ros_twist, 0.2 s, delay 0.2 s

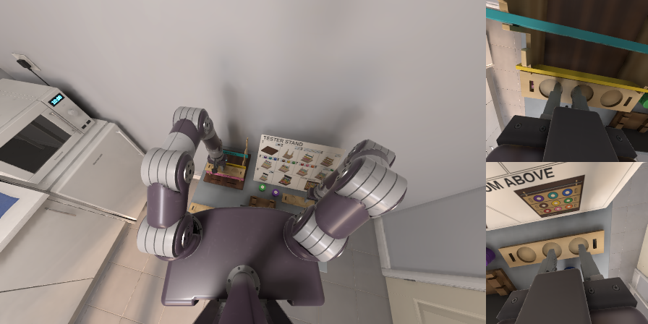R 269 -375 44, 1 -1 -100, -23 -97 0, 44. L 448 133 95, 0 0 -100, -22 -97 0, 25. Base. Head 0 60. Camera 10 -1 923, 50 0 -87, 0 -100 0

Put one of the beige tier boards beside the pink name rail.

right_twist: {linear: {x: 0.000, y: 0.000, z: 0.000}, angular: {x: 0.00, y: 0.00, z: 0.00}}
right_gripper: {position: 0.044}
left_twist: {linear: {x: 0.000, y: 0.001, z: -0.009}, angular: {x: 0.00, y: 0.00, z: 0.00}}
left_gripper: {position: 0.015}
cmd_vel: {linear: {x: 0.000, y: 0.000}, angular: {z: 0.00}}
head: {pan: 0.00, tilt: 0.00}
